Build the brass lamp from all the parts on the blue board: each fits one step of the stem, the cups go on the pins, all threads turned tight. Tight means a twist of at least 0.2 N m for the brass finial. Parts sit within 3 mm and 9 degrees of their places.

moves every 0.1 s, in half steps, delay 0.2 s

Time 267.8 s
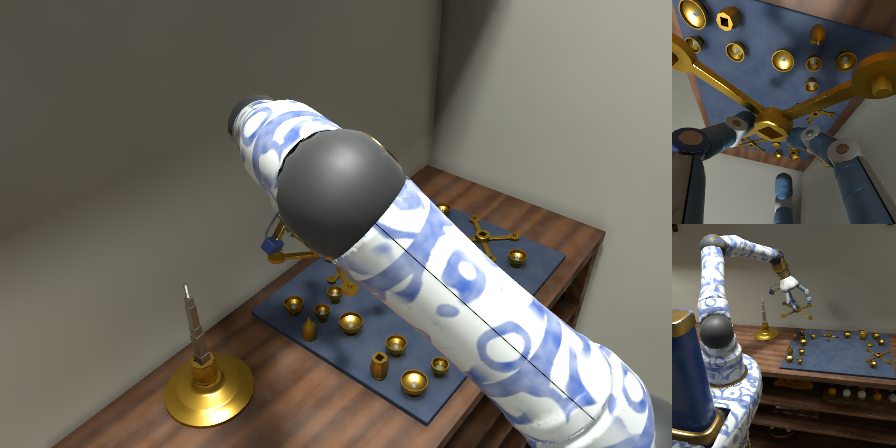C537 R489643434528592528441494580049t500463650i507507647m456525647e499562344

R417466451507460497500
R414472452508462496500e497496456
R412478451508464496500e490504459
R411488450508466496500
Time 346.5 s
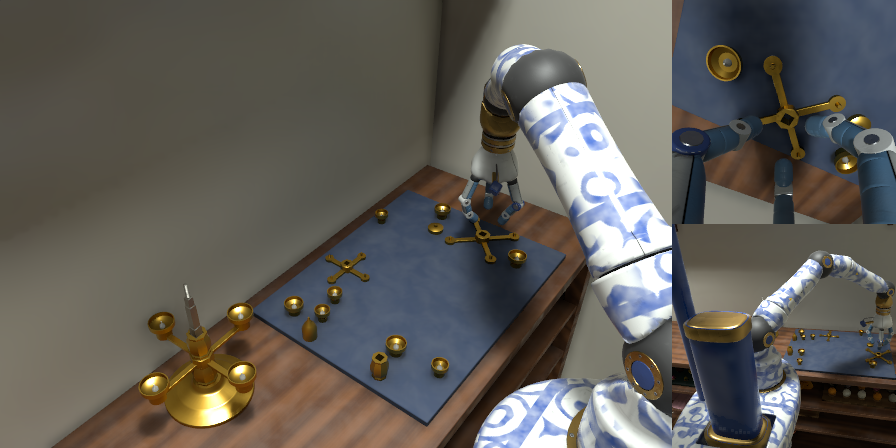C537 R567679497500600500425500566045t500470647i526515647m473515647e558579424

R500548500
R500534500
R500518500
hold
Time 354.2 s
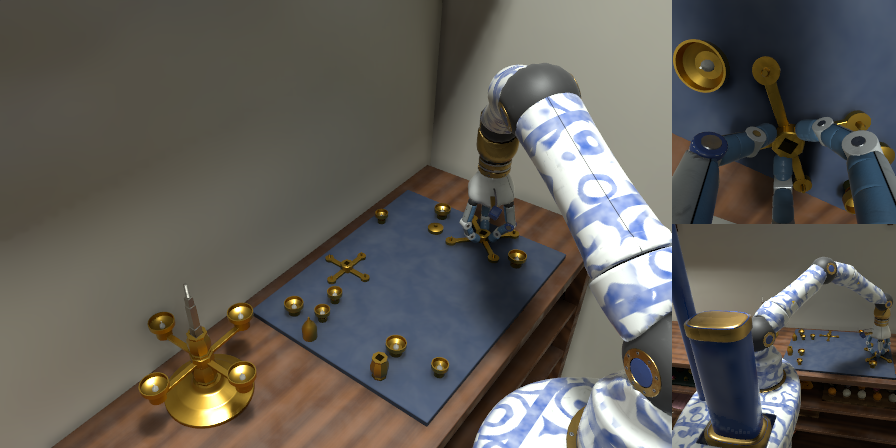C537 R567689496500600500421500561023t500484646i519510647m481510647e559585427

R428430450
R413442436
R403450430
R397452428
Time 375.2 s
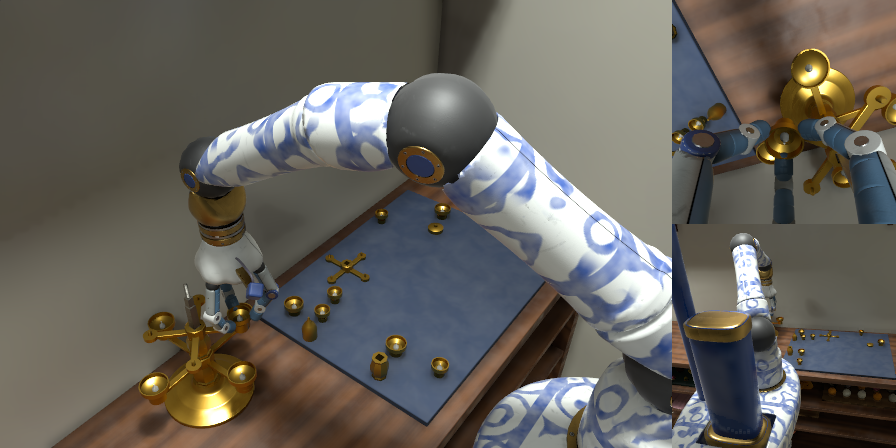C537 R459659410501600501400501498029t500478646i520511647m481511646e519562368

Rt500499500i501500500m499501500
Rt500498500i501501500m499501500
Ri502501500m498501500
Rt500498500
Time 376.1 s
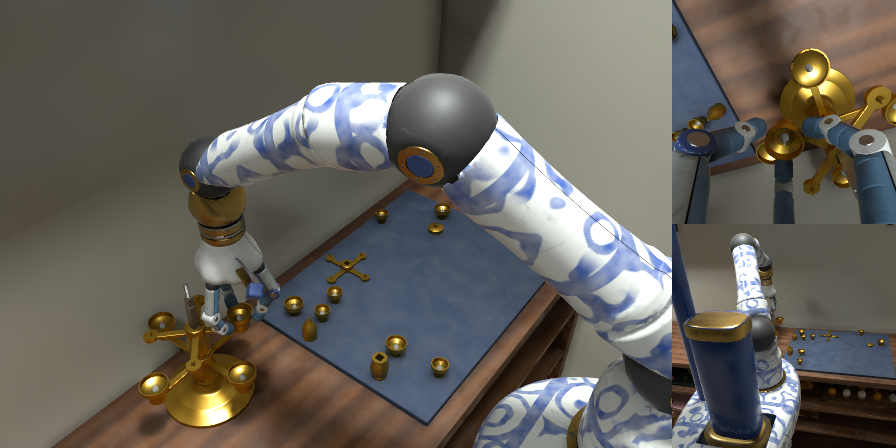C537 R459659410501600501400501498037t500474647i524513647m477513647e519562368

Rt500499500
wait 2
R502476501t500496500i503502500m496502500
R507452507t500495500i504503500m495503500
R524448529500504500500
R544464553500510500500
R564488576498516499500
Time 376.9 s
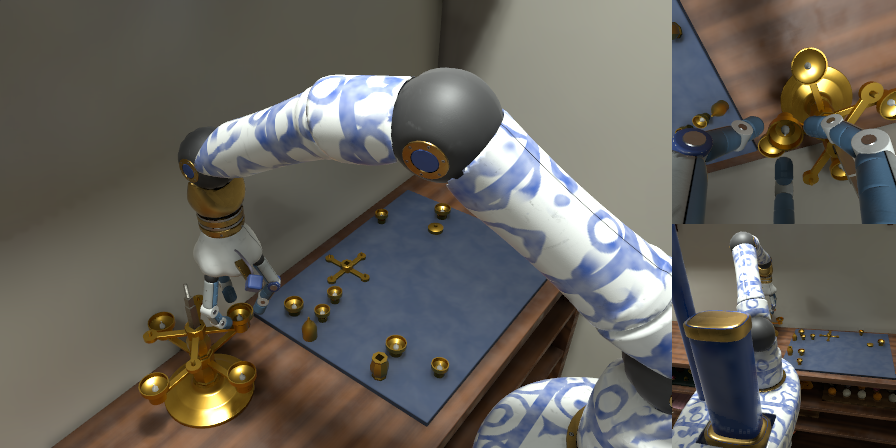C537 R459654411501600501400501498044t500470647i526515647m474515647e521561368

R577508593500522500500
R584520600500528500500e514502539
R585524601500532500500
R585524601500534500500
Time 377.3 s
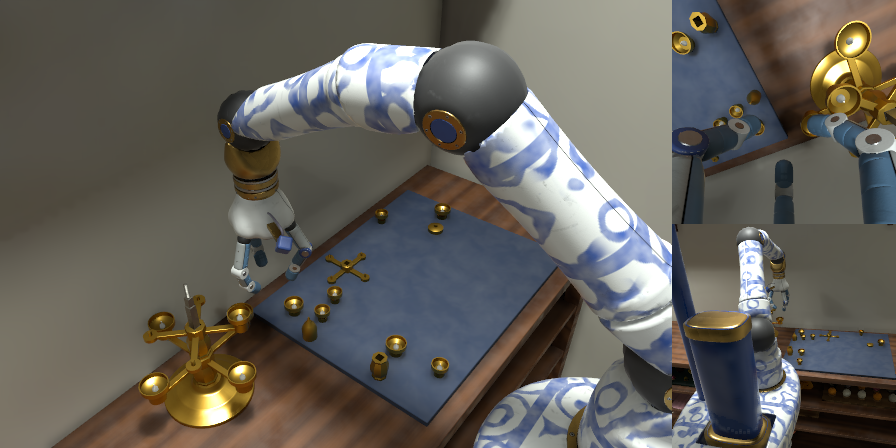C537 R471650425501600500400501509048t500468647i528516647m472516647e526557374

R584524603502536501500
R584526603503536500500
R585526601503538500500
R587524602500538500500
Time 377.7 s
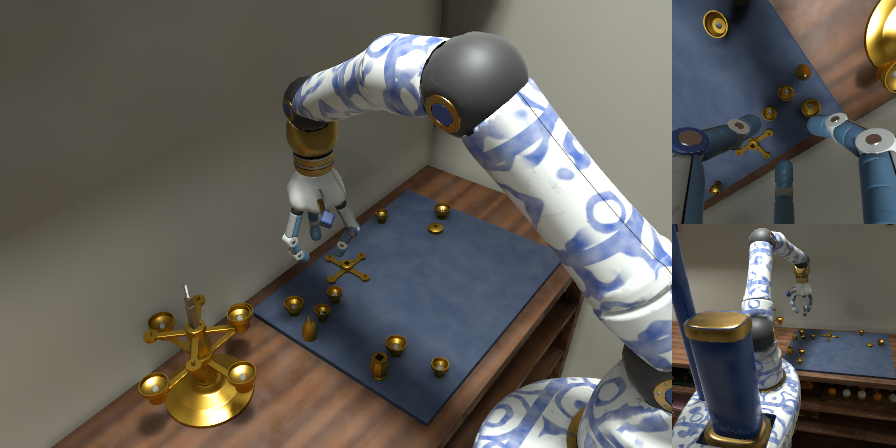C537 R489656447501600500406501534048t500468647i528516647m472516647e529560385

R585524601502538501500
R585526601502536501500e517544566
R585526601502534501500e521552568
R584526603502532501500
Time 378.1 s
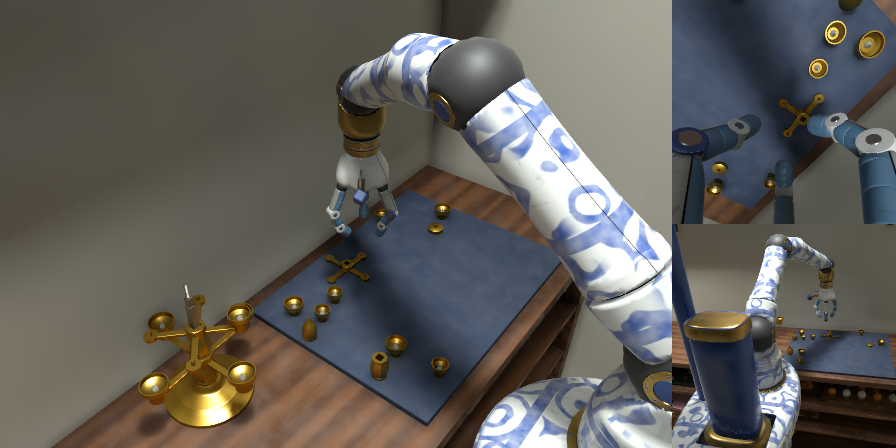C537 R507661469501600500419501558048t500468647i528516647m472516647e533566399

R584528600502530501500
R576536590502526501500
R565544577502520501500
R542546551502512501500
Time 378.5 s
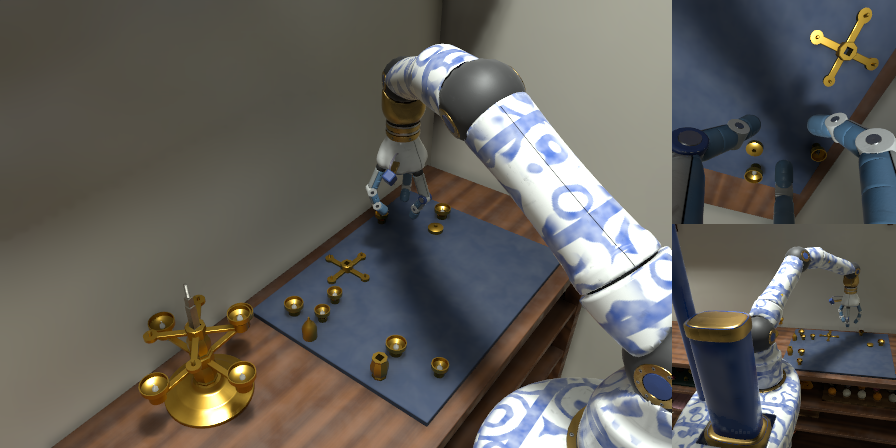C537 R525667490500600499435501576048t500468647i528516647m472516647e539579415

R520542527
R504524508
R500508503
hold
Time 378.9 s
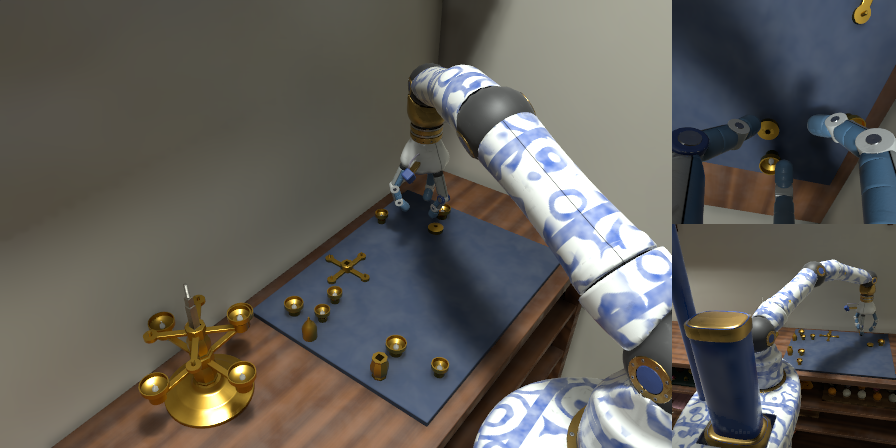C537 R535676502500600499443501582048t500468647i528516647m472516647e546592425

hold
B500499500
B500492500
B500480501
B500468501
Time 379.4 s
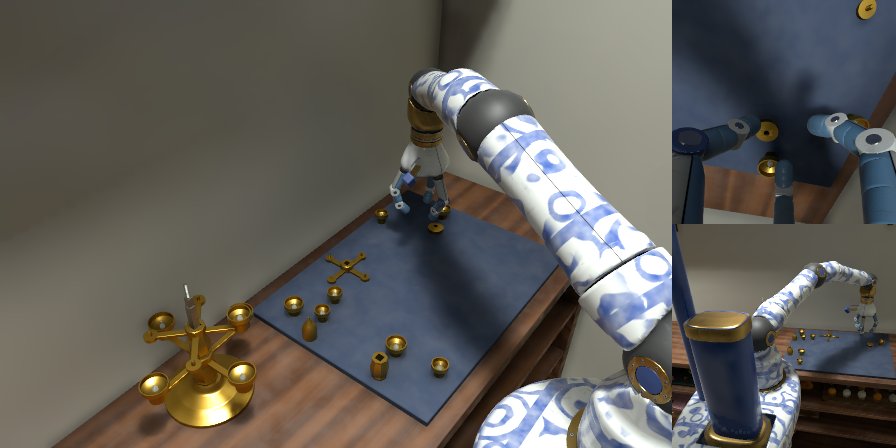C537 R535677502500600500443500582048t500468647i528516647m472516647e546592425

B501462501
B501461501
B500467501
B500477500
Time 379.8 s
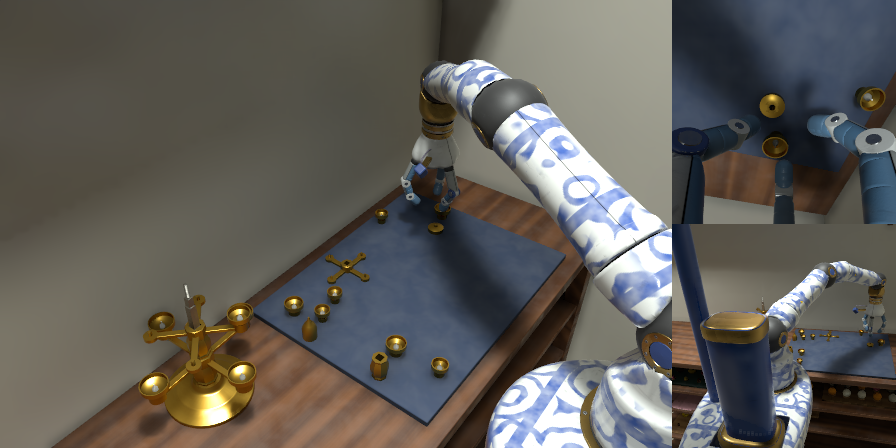C537 R543677512500600500443500582048t500468647i528516647m472516647e553592434

hold
hold
hold
hold
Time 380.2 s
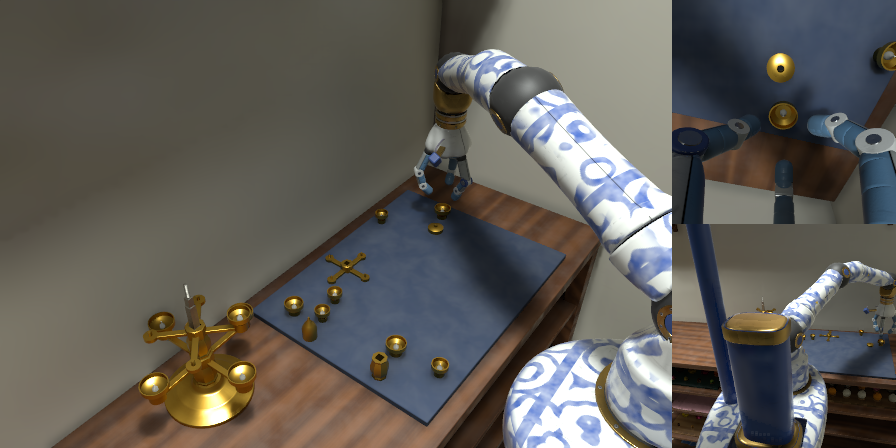C537 R549677519500600500443500582048t500468647i528516647m472516647e559592442

hold
hold
R502518497
R502538497
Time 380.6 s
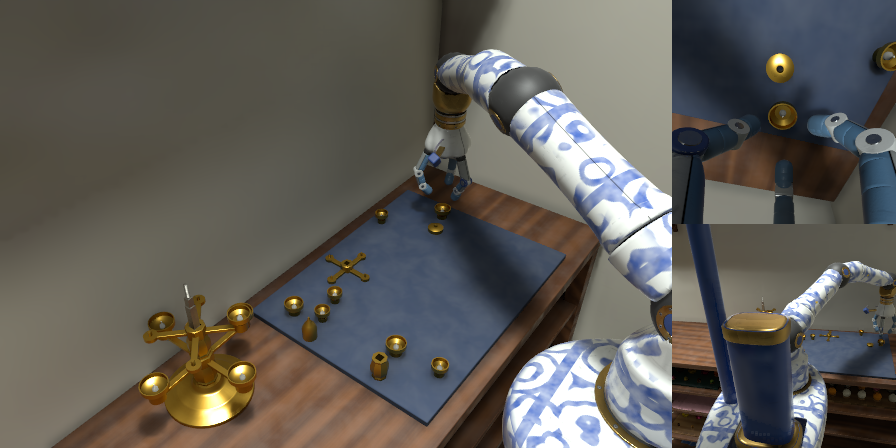C537 R548677519500600500443500582048t500468647i528516647m472516647e559592442

R501546496
R500544497
R500536500
R500528500
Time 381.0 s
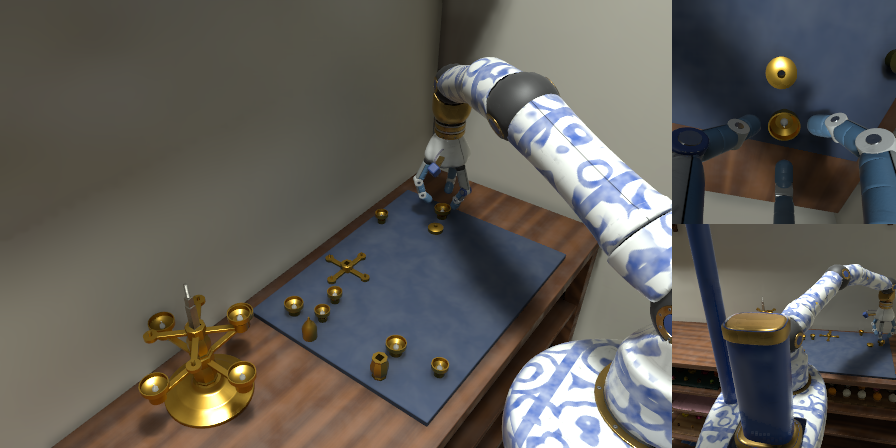C537 R549683518500600500443500582048t500468647i528516647m472516647e559595442

R500514500
R500504500
hold
hold
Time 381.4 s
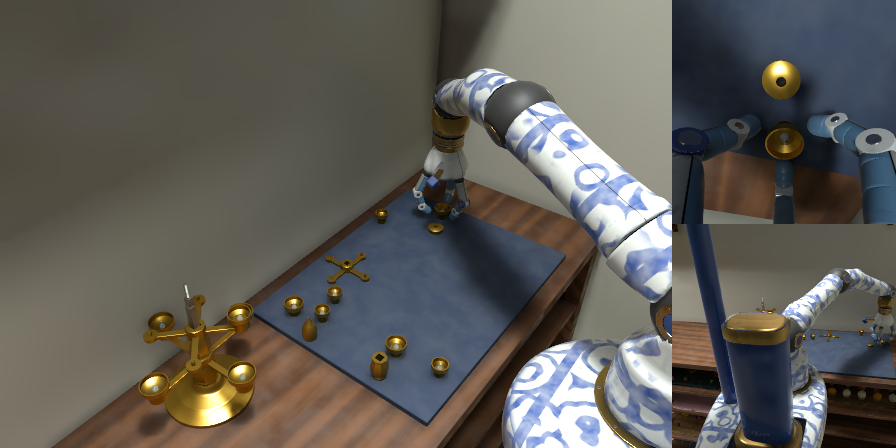C537 R549689518500600500443500582048t500468647i528516647m472516647e559598443

Rt500506500i495497500m505497500
hold
Rt500506500i495497500m505497500
Rt500506500i495497500m505497500
Rt500506500i495497500m505497500
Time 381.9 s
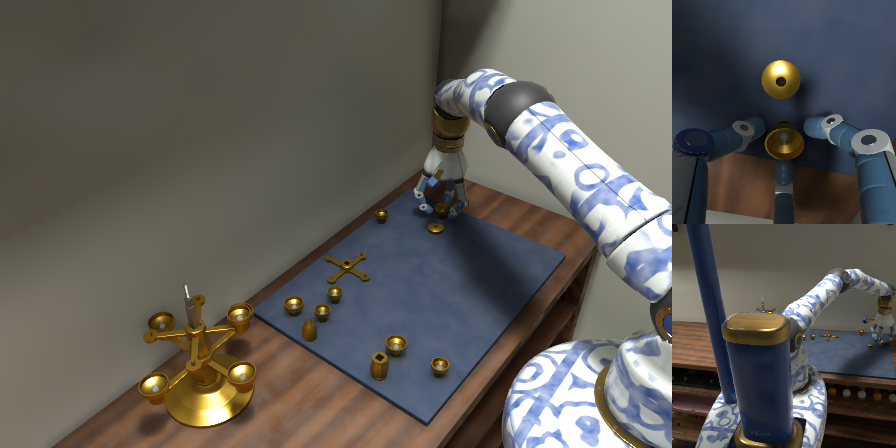C537 R549689518500600500443500582039t500473647i524514647m476514647e559598443

Rt500506500i495497500m505497500
Rt500502499i498499499m502499499
Rt500505498i493496497m507496497
Rt500509496i488493494m512493494
Rt500512494i485491492m515491492
Rt500512495
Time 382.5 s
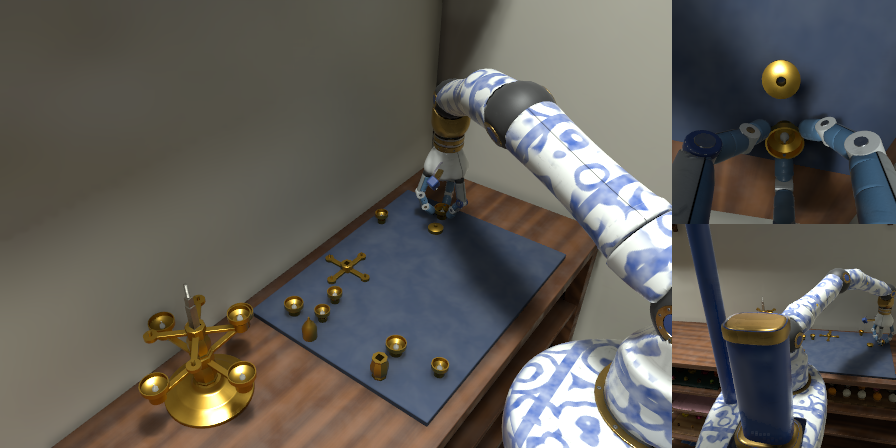C537 R549689518500600500443500582031t500478647i520512647m479512648e559598443

Ri486492493
Rm514492493
hold
hold
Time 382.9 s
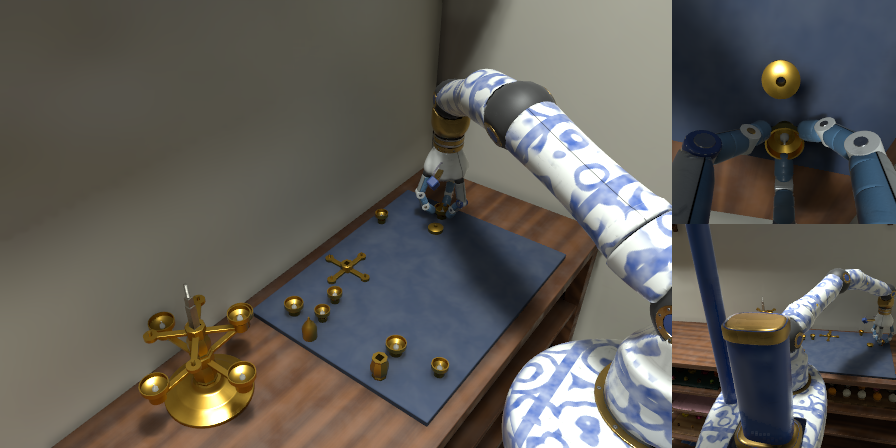C537 R549690518500600500443500582028t500479647i519511646m480511646e559598443

R500482500
R500462500
R500446500
R501440498
R500446500
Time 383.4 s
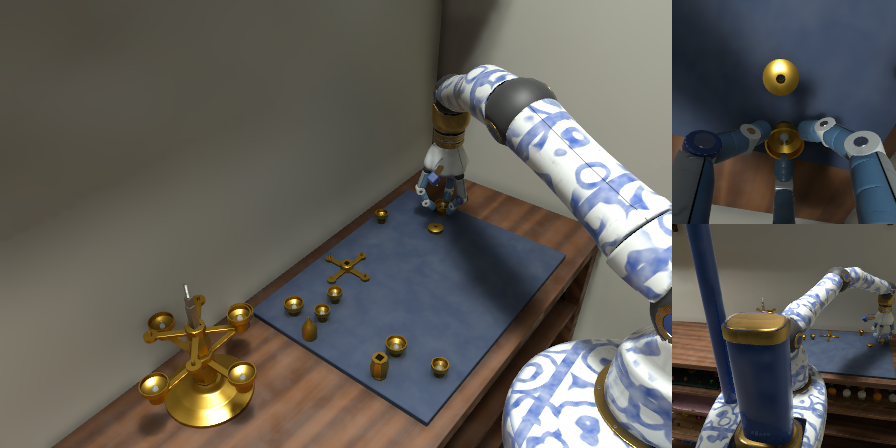C537 R549686519500600500443500582028t500479647i519511646m480511646e559596443

R501462498
R500480500
hold
hold
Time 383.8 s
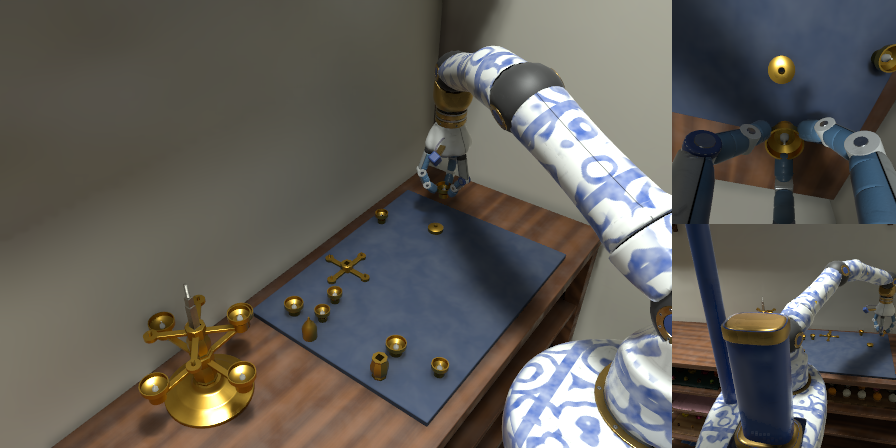C537 R549675518500600500443500582028t500479647i519511646m480511646e559590441

hold
B500502500
B500510500
B500521500
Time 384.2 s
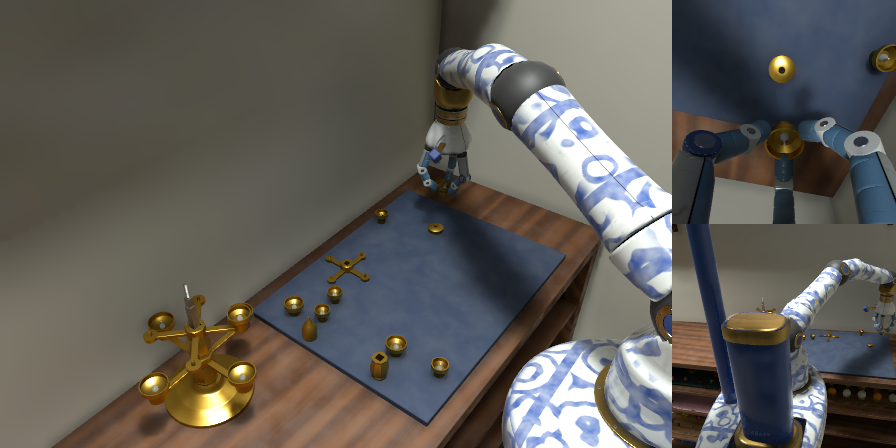C537 R549674518500600500443500582028t500479647i519511646m480511646e559590441

B500532500
B500541500
B500548500
B500553501
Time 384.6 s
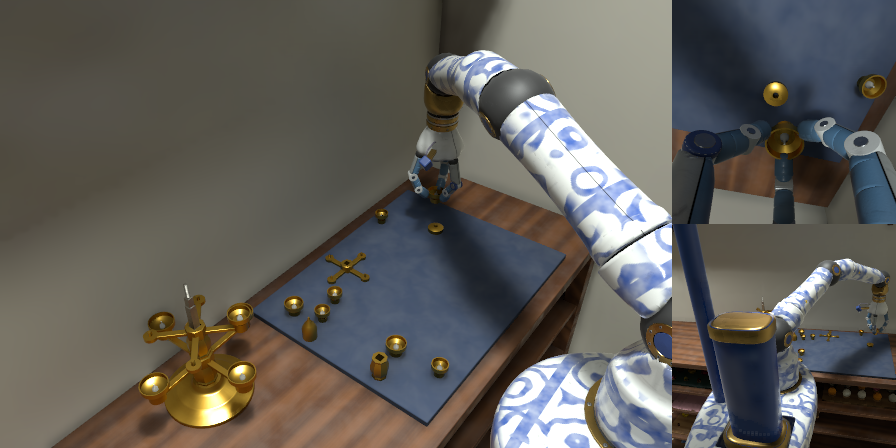C537 R542675511500600500443500582028t500479647i519511646m480511646e554590435

B501555501
B501555500
B500552500
B500547500
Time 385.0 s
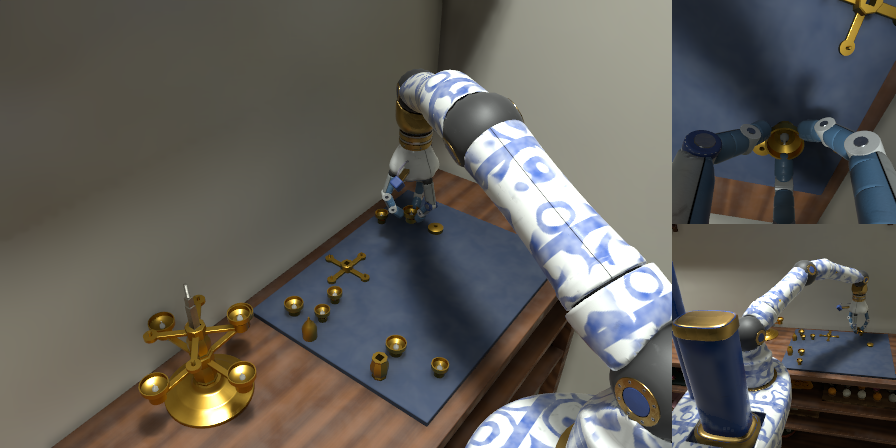C537 R527674493500600500443500582028t500479647i519511646m480511646e540590418

B500539500
B500529500
B500517500
hold
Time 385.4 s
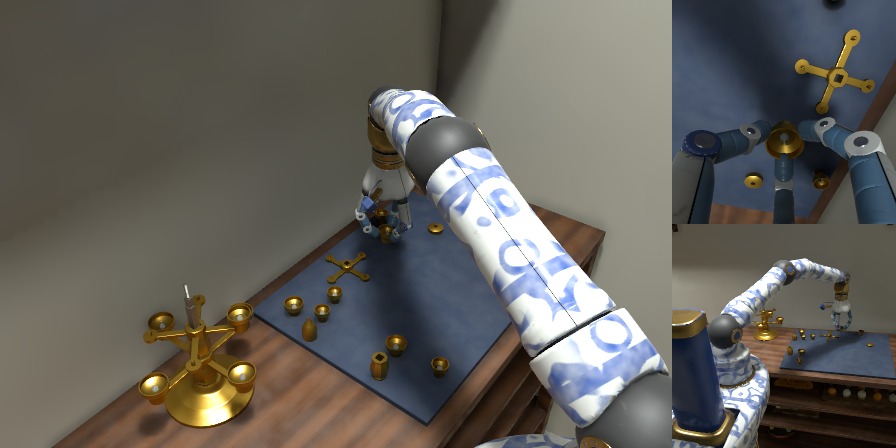C537 R516674479500600500443500582028t500479647i519511646m480511646e528590403

hold
hold
hold
hold
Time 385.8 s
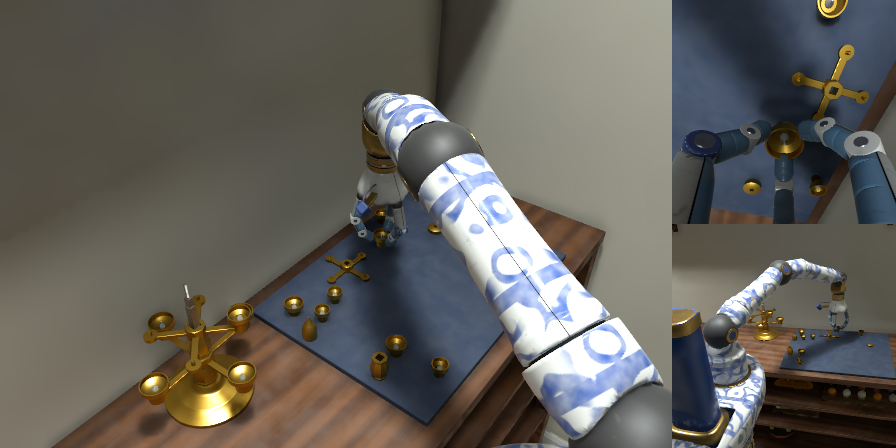C537 R514675477500600500443500582028t500479647i519511646m480511646e525590399

hold
R491492479500502500500
R479484453
R464476426500504500500
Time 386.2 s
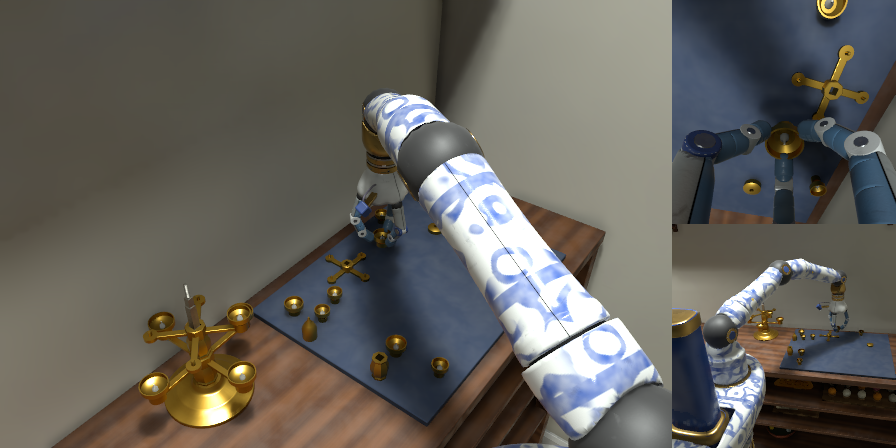C537 R514675477500600500443500582028t500479647i519511646m480511646e525590399

R456470406500508500500
R450466391500510500500
R447464384498512499500
R445464383498512499500
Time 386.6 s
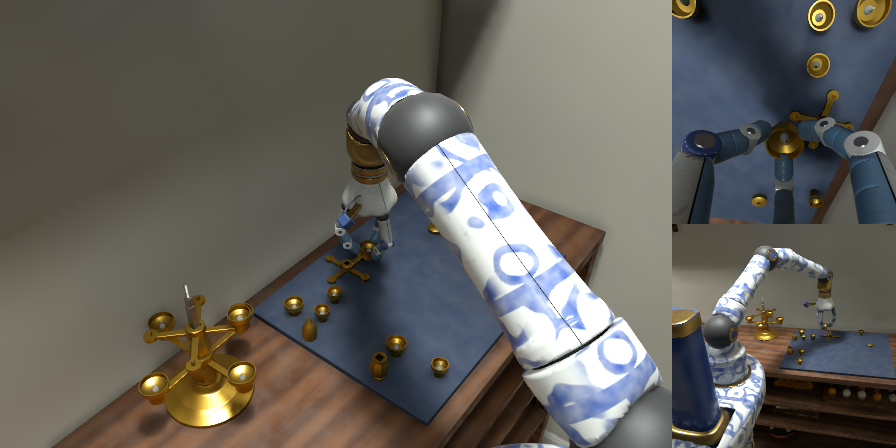C537 R506670460499600501446499584028t500479647i519511646m480511646e519576388

R445464383498512499500e477442408
R445464383497512498500
R444464385497514498500
R441464385498514499500
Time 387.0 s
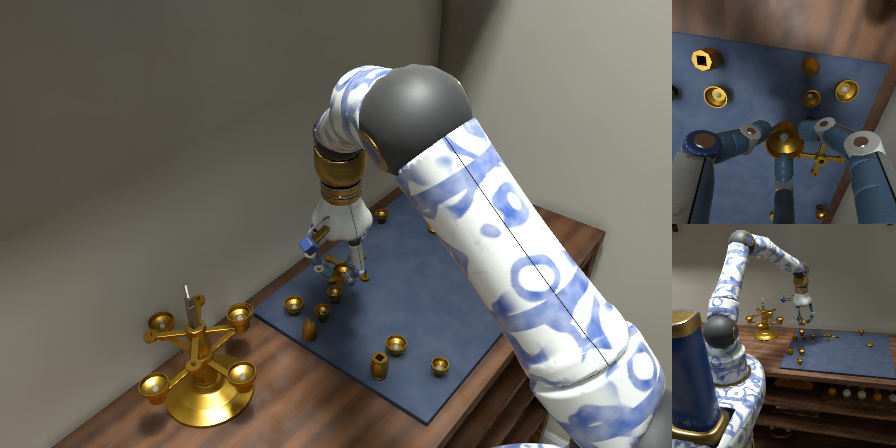C537 R495662435500600501454499589028t500479647i519511646m480511646e514561369

R438466387498514499500
R425470395498514499500
R411476408498512499500
R395484423497512500500
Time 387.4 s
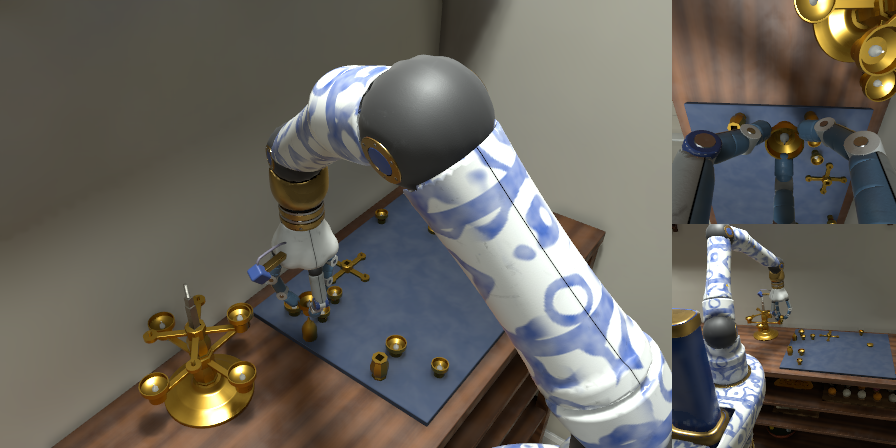C537 R482655411501600501463500593028t500479647i519511646m480511646e514551351

R386490436497510500500
R384496453500510500500e447540475
R394498462500508500500e447544482
R418500474
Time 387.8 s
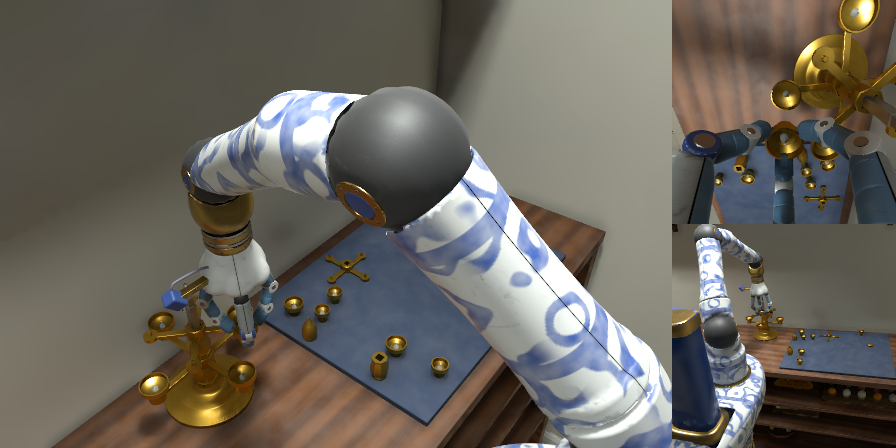C537 R460652396501600500471501596028t500479647i519511646m480511646e508553341

R447500485499502502500
R473500493
hold
R500498500500500503500
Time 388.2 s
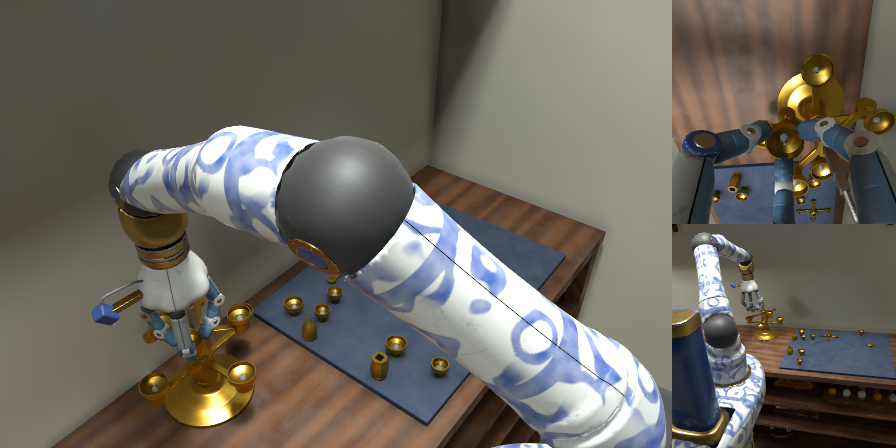C537 R445652391502600500474501597028t500479647i519511646m480511646e499561339

hold
hold
hold
R500504503
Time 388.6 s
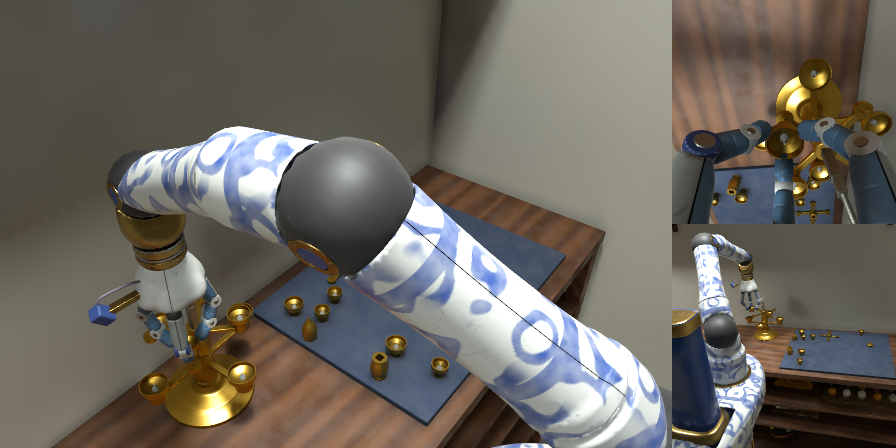C537 R444652391501600500474500597028t500479647i519511646m480511646e499561339

R502508501
R502510501
R502510501
R502510501t500512495i487491494m513491494
R502508501
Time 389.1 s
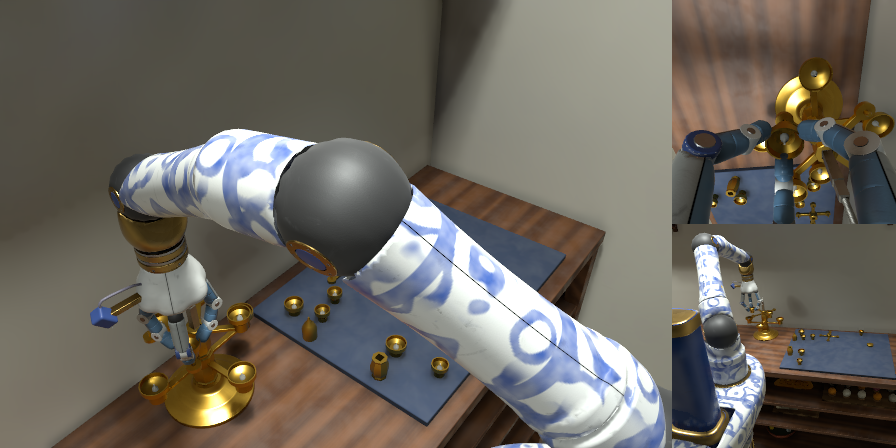C537 R444653391501600500474500597028t500479647i519511646m480511646e499561339

R500508500
R500510500
R500510500
R500508500
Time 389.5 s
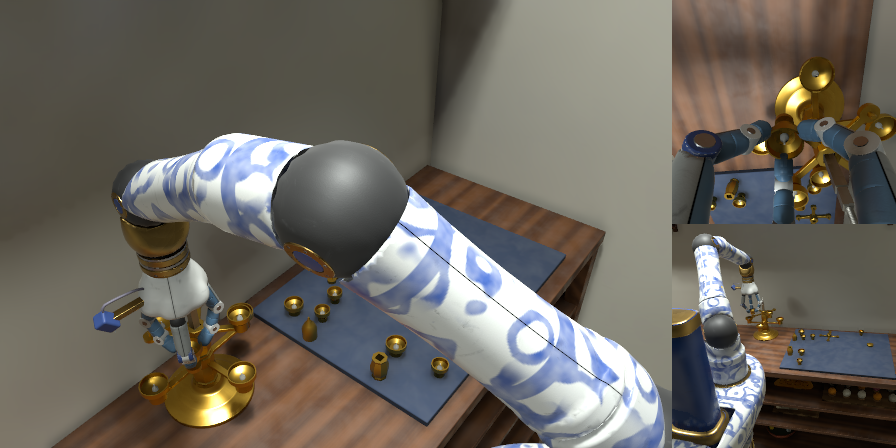C537 R444656391501600500474500597028t500479647i519511647m480511646e498562339

R500508500
R500508500
R502506501
hold
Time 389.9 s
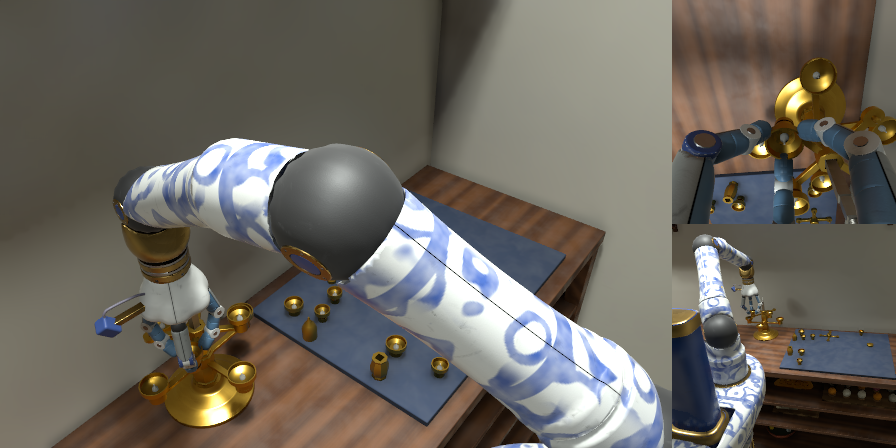C537 R444658391501600500474500597028t500479647i519511647m480511646e498563339

hold
hold
R500500500t500506498i493496497m507496497
Rt500501500i499500500m501500500
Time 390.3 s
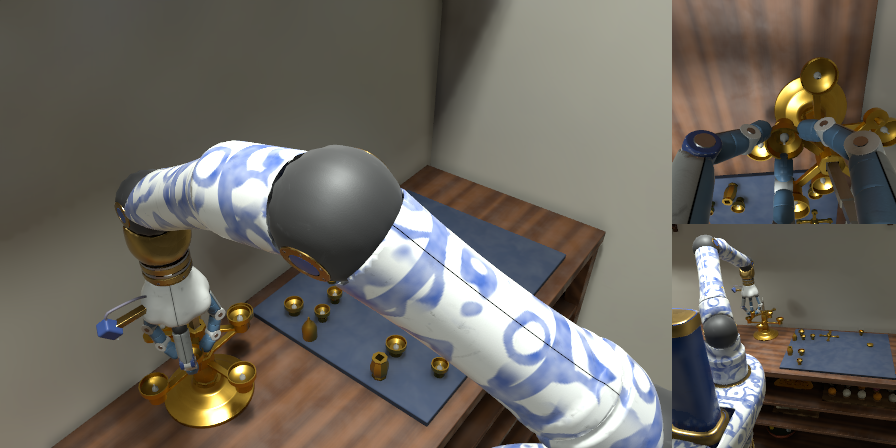C537 R445658391501600500474500597028t500479647i519511647m480511646e497563339

Rt500499500i501500500m499500500
Rt500499500i501501500m499501500
Rt500498500i502501500m498501500
Rt500498500i502501500
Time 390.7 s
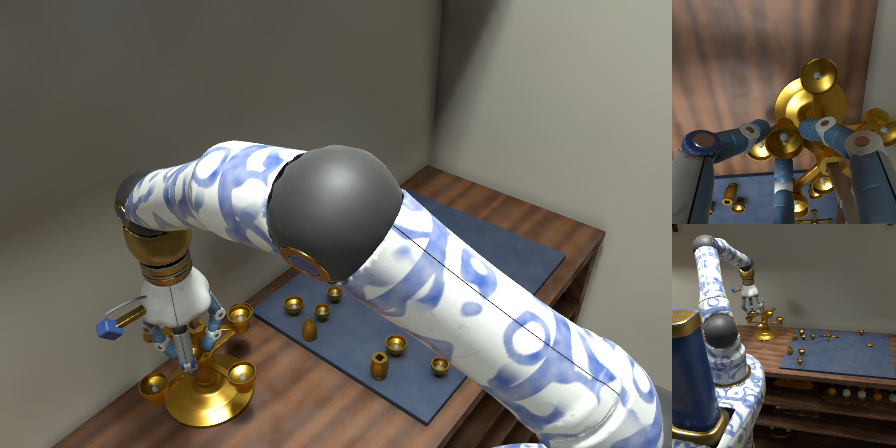C537 R444659391501600500474500597032t500477647i521512647m478512647e497563339

Rt500498499m498501500
Rm500500499
hold
hold
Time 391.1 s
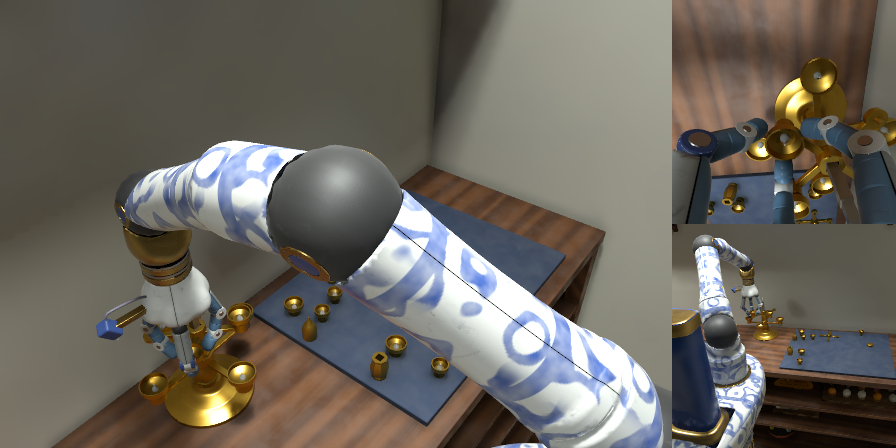C537 R444659391501600500474500597036t500475647i522513647m477513647e497563339

hold
Rm500501501
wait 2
R500476500t500494501i505503500m495503500
R506454502
R531450512t500494500
R560460525
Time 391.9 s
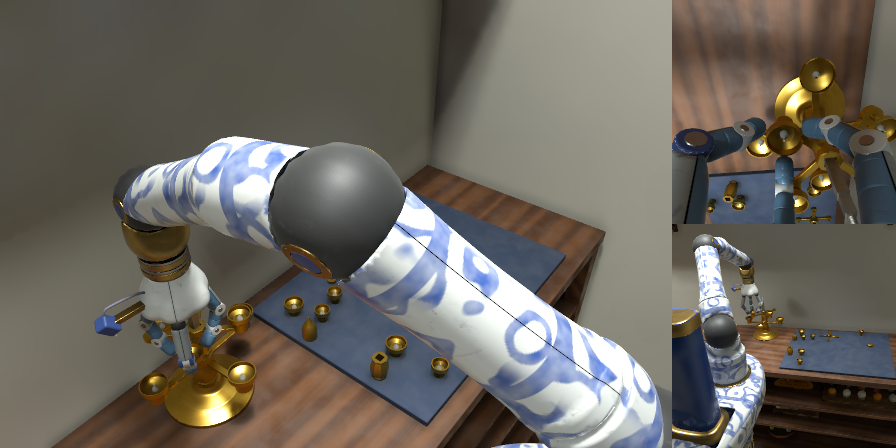C537 R444655391501600500474500597041t500471647i525514647m475515647e498562339

R587482540498498499500
R606502548
R614516551501496498500
R616520550501496498500e537478521
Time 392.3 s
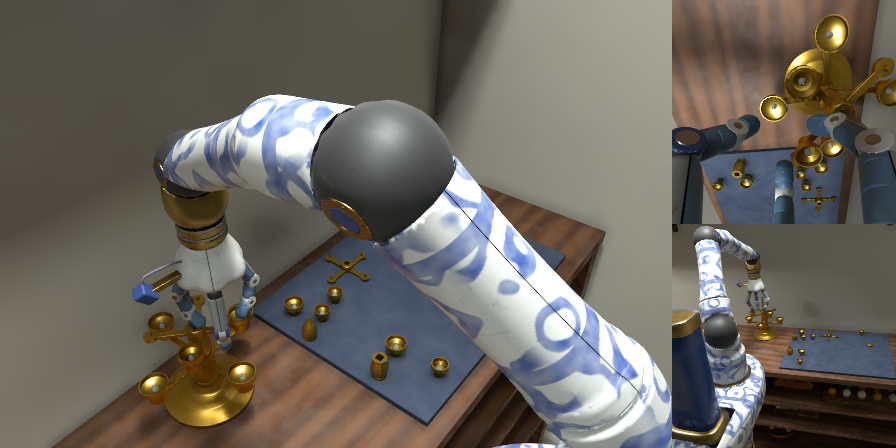C537 R459649397500600500473501596048t500467646i528516647m472516647e505555340

R616522550500496500500e532484525
R615522552500496500500
R618522551501496498500
R616524550501496498500
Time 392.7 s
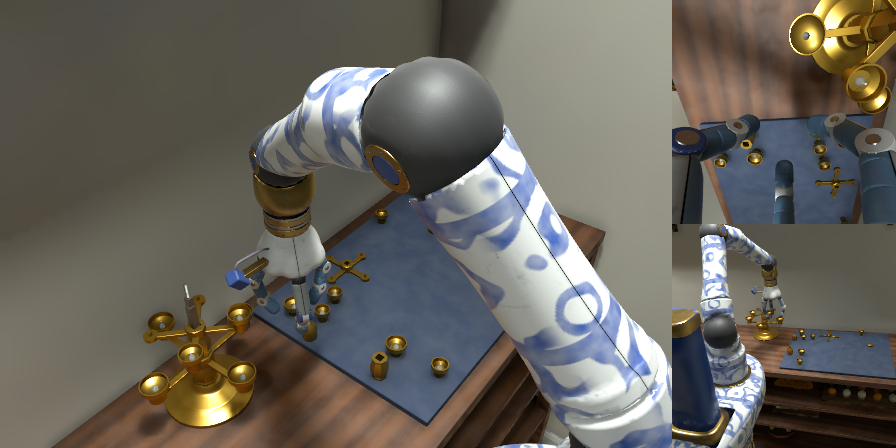C537 R483654408500600500470500595049t500467646i528516647m472516647e514550345

R613532548500496497500
R604542547500496497500
R582560536
R557572523
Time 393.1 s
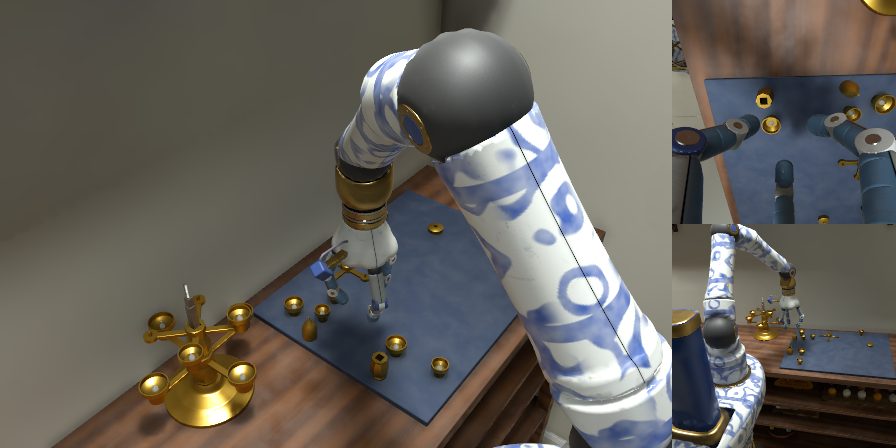C537 R507660418500600500467501594049t500467646i528516647m472516647e521548354

R530566514
R511548505
R501524498502500501500
hold
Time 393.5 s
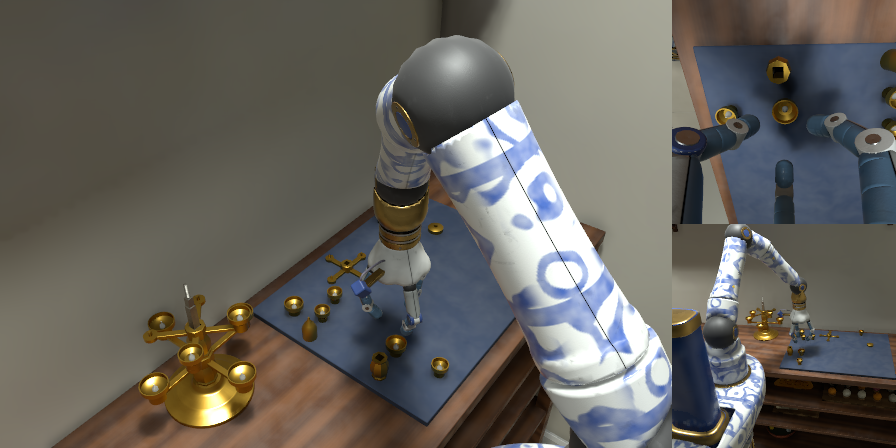C537 R517672423501600499467501594049t500467646i528516647m472516647e521553365

R500500500
hold
R499504502
R499520502500498500500
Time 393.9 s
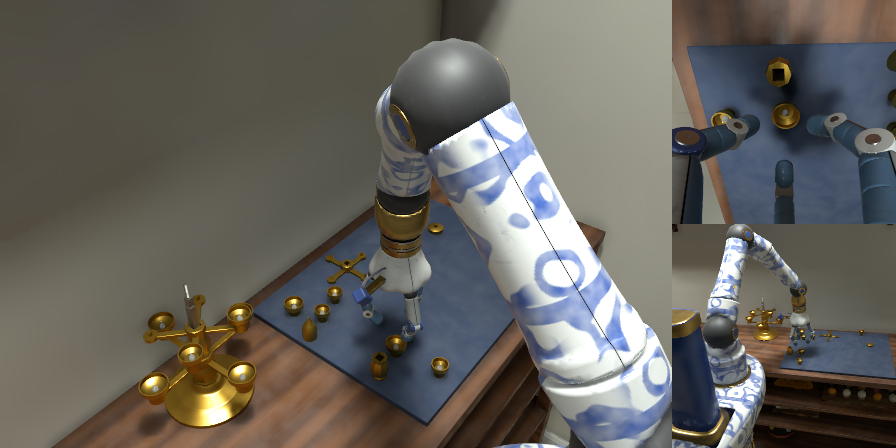C537 R518676423500600500467500594049t500467646i528516647m472516647e520554366

R500540503
R500550503e484528526
R500550500e485528524
R501540498e492522521
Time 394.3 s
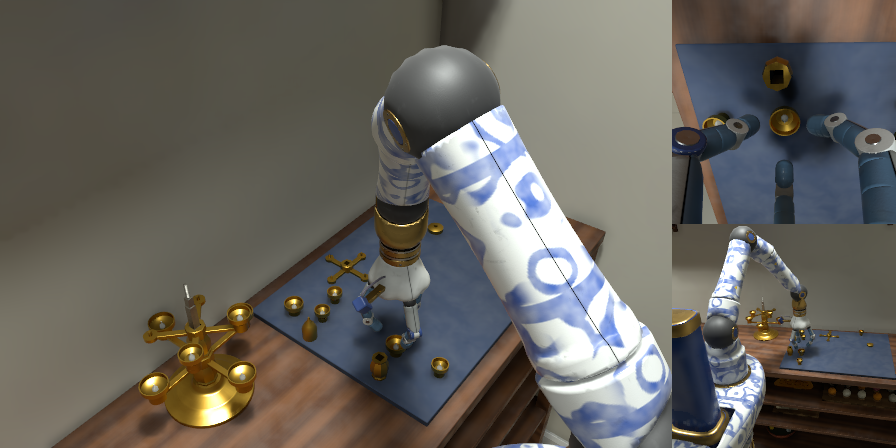C537 R517681423500600500466500594049t500467646i528516647m472516647e519557369

R501530498e496516517
R500516500
hold
hold
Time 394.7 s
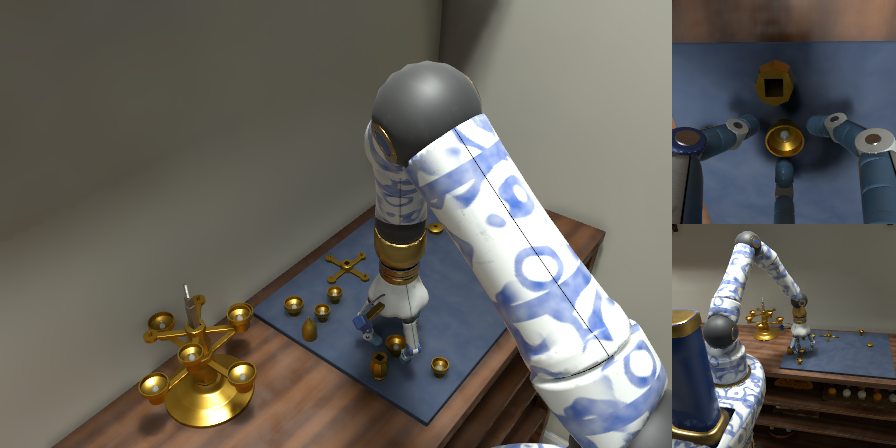C537 R517690423500600500466500594049t500467646i528516647m472516647e517562374

hold
Rt500505500i495497500m505497500
hold
Ri495497500
Rt500505500i495497499m505497499
R500500500i495497500m505497500
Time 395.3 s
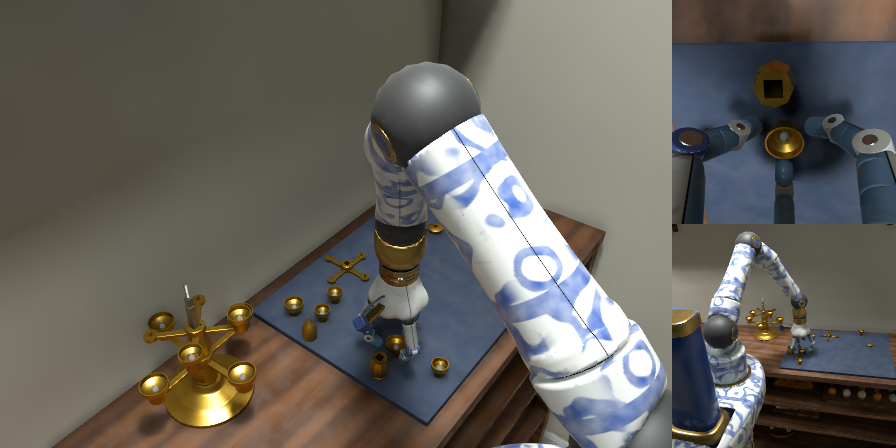C537 R517690423500600500466500594042t500471646i525514647m475515647e517562374

Rt500505500i495497500
Rt500505500i498499500m501499500
Rt500502499i496498498m503498498
Rt500506497i491495495m509494495
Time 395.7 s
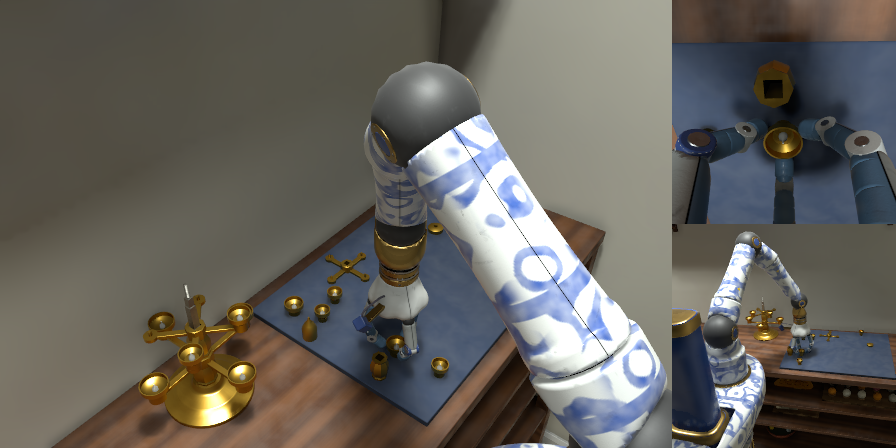C537 R517690423500600500466500594032t500475647i520512647m479512647e517562374

Rt500509496i486491493m514491493
Rt500510496i486492493m514492494
Rt500510496m514493494
Ri487493494
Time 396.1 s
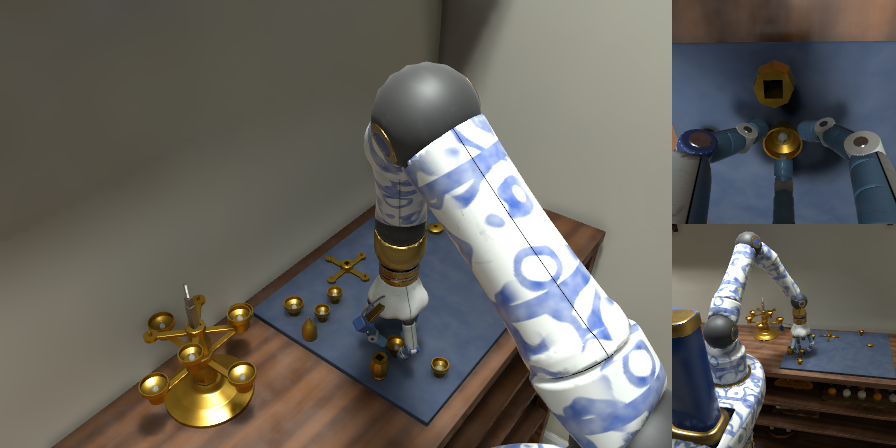C537 R517690423500600500466500594030t500476646i519511646m480511646e517562374

hold
hold
R497474500
R492446501500496500500
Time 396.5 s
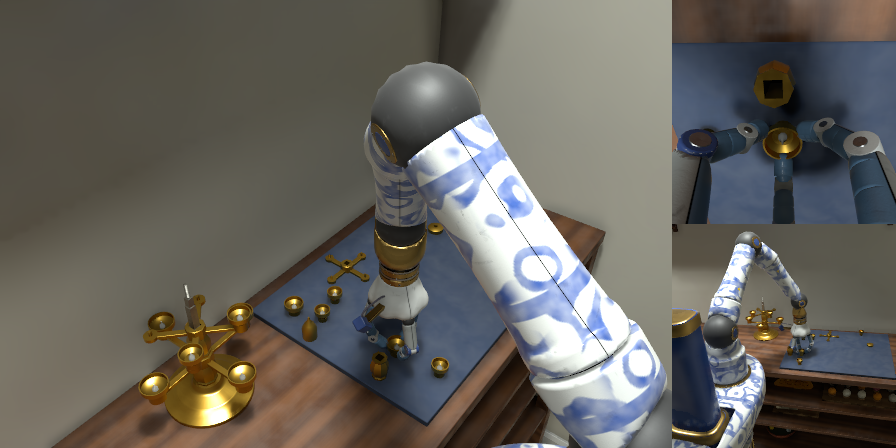C537 R517690423500600500466500594029t500476646i519511646m480511646e517562374

R466426500500476500500
R434420500500452500500
R414430500500430500500
R407446500500414500500
